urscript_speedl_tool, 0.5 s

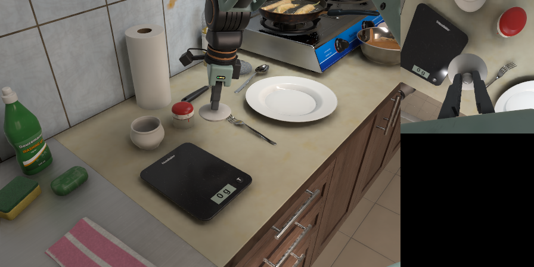R 14 453 712, -14 99 0, -4 0 100, 18. Camera 579, -2 59 80, 100 4 0

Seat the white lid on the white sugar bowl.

speedl(in_tool([0.222, 0.049, 0.029, 0.00, 0.00, 0.00]), a=5)
rq_move(255)
